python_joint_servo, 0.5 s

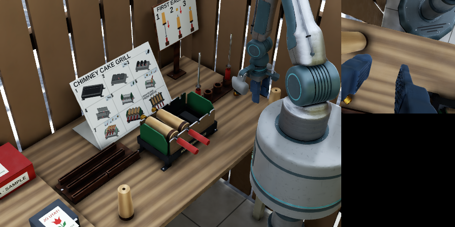R joints 51 39 137 -34 7 8, 235 -278 160, -7 -2 -100, 42 91 -5, 40. Torso joints 318. Base. Camera -3 1202 1325, 29 -70 -65, -92 -38 0
arm.servo_j([0.890, 0.672, 2.396, -0.593, 0.120, 0.134])
arm.gripper.move(0.040)
torso.move(0.318)
base.move(0.000, 0.000, 0.000)

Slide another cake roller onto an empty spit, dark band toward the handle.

arm.servo_j([1.072, 0.697, 2.176, -0.288, 0.420, -0.193])
